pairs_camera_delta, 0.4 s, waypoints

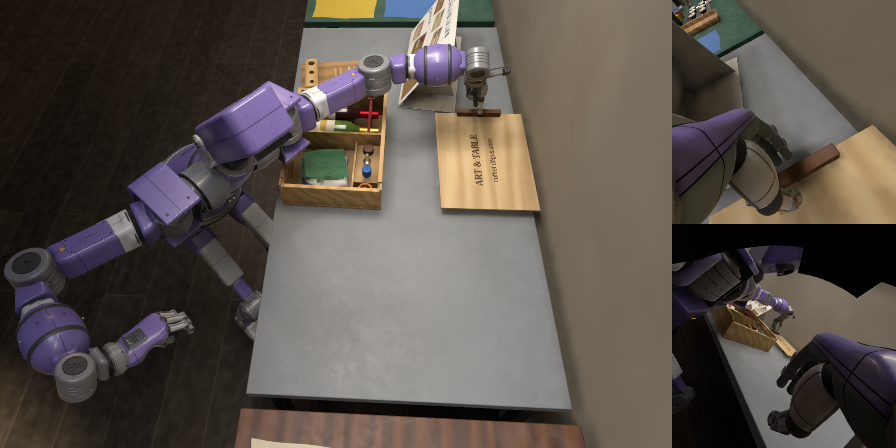R -352 235 1094, 38 22 90, 62 -79 -7, 30, tips 15 24 124, 21 69 126, 4 69 125, -13 69 122. L 462 -378 1604, 19 75 63, -11 66 -75, 38, tips 15 -21 124, 24 -74 125, 6 -74 125, -10 -40 65. Base. Camera 1202, -4 -56 -83

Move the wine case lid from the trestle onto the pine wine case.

R: position x=+0 y=+0 z=+0 rotation rx=-0.1 ry=+0.0 rz=+0.1 grip=+1 thumb thumb_x=+0 thumb_y=+0 thumb_z=+0 index index_x=+0 index_y=+0 index_z=+0 middle middle_x=+0 middle_y=+0 middle_z=+0 ring ring_x=+0 ring_y=+0 ring_z=+0 | L: position x=+3 y=+12 z=+22 rotation rx=+0.1 ry=+0.0 rz=+0.0 grip=-2 thumb thumb_x=+0 thumb_y=+0 thumb_z=+1 index index_x=+0 index_y=+2 index_z=+1 middle middle_x=+0 middle_y=+2 middle_z=+1 ring ring_x=+0 ring_y=+0 ring_z=+1 | base forward=+0 left=+0 turn_left=+0.0
